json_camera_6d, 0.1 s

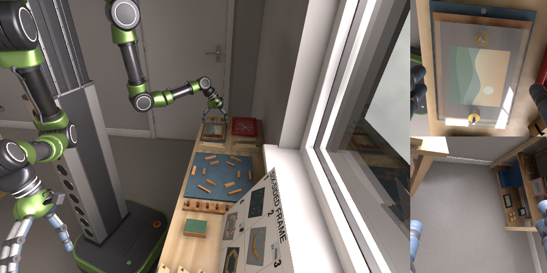R -371 272 524, 28 94 -21, -24 -14 -96, 126, tips 0 -75 146, 12 74 147, -12 74 147. L 58 -93 1364, 0 85 53, 99 7 -12, 118, tips 0 68 146, 12 -67 147, -12 -68 147. Base. Camera 722, 0 -85 -53
{"right": {"position": [-0.371, 0.272, 0.524], "rotation": [0.930, -0.318, -0.184, -0.239, -0.142, -0.961], "gripper": 0.126, "thumb": [0.000, -0.075, 0.146], "index": [0.012, 0.074, 0.147], "middle": [-0.012, 0.074, 0.147]}, "left": {"position": [0.058, -0.093, 1.364], "rotation": [0.138, -0.526, 0.839, 0.990, 0.073, -0.117], "gripper": 0.118, "thumb": [0.000, 0.068, 0.146], "index": [0.012, -0.067, 0.147], "middle": [-0.012, -0.068, 0.147]}, "base": [0.000, 0.000, 0.000]}

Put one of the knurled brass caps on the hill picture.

{"right": {"position": [-0.371, 0.272, 0.524], "rotation": [0.930, -0.318, -0.185, -0.239, -0.141, -0.961], "gripper": 0.126, "thumb": [0.000, -0.075, 0.146], "index": [0.012, 0.074, 0.147], "middle": [-0.012, 0.074, 0.147]}, "left": {"position": [0.061, -0.100, 1.368], "rotation": [0.130, -0.527, 0.840, 0.992, 0.069, -0.109], "gripper": 0.109, "thumb": [0.000, 0.060, 0.146], "index": [0.012, -0.059, 0.147], "middle": [-0.012, -0.061, 0.147]}, "base": [0.000, 0.000, 0.000]}
